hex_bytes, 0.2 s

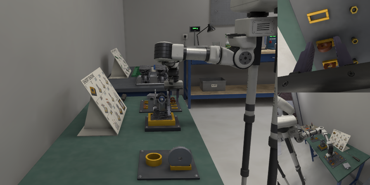R 201 435 1568, -1 100 1, -100 -1 4, 38. Base. Camera 1290, -1 23 97, 100 4 0

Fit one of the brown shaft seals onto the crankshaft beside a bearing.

800800800800800800FFF800800800
